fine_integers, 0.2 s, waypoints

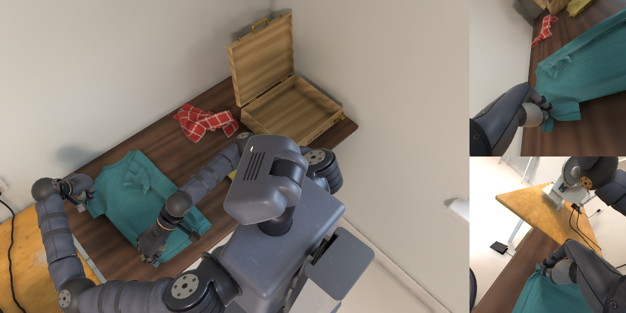R 333 168 35, 1 9 -100, 10 99 9, 0, tips 16 42 125, 23 52 126, 7 51 126, -12 47 122, -28 49 109. L 631 191 71, 7 6 -100, -25 97 5, 0, tips 12 -46 124, 22 -51 126, 3 -54 127, -13 -47 122, -28 -49 109. Base. Camera -130 365 1266, 36 -44 -82, -73 -68 4
33280,16832,3500,1517,31302,1466,0,1601,4198,12484,2274,5198,12622,732,5110,12630,-1237,4692,12197,-2769,4873,10947,63138,19114,7106,-3811,30429,842,0,1239,-4580,12385,2162,-5061,12577,273,-5350,12719,-1266,-4710,12172,-2766,-4856,10911,0,0,0

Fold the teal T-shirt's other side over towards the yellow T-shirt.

33182,16009,4250,1515,31243,2374,0,2060,8135,10191,1825,2845,11464,456,3823,11930,-1235,4765,12153,-2736,4903,10941,62835,16569,9034,-2250,30206,1538,0,2037,-8270,10178,1851,-2815,11458,488,-3845,11940,-1265,-4778,12170,-2734,-4904,10906,3,0,-2
